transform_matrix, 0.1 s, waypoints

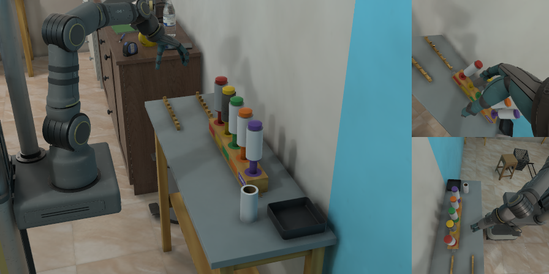R 410 279 316, -1 0 -100, 99 15 -1, 80, tips 12 -7 104, 18 86 105, 3 86 105. Base. Camera 86 -1337 979, 23 84 -50, 96 -27 -1
matrix: -0.149 0.989 -0.008 0.410 0.989 0.149 -0.005 0.279 -0.003 -0.008 -1.000 0.316; gripper: 0.080; thumb: 0.012 -0.007 0.104; index: 0.018 0.086 0.105; middle: 0.003 0.086 0.105
base: 0.000 0.000 0.000

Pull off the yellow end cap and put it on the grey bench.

matrix: -0.226 0.974 -0.001 0.476 0.974 0.226 0.000 0.259 0.001 -0.001 -1.000 0.307; gripper: 0.079; thumb: 0.013 -0.006 0.104
base: 0.000 0.000 0.001
